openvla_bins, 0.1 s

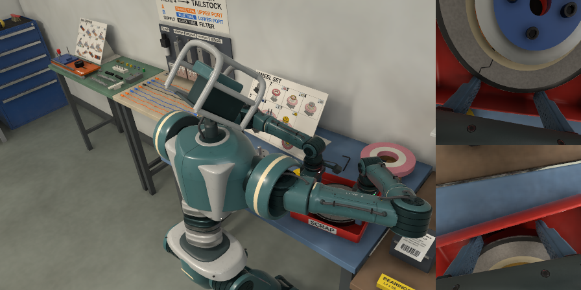R 509 237 1263, 13 81 57, -65 51 -57, 81. L 357 177 1379, 11 81 57, -63 50 -59, 81. Base. Camera 1007, -13 -81 -57

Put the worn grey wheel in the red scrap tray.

128 130 130 128 128 128 184 128 130 129 128 128 128 184 128 128 128
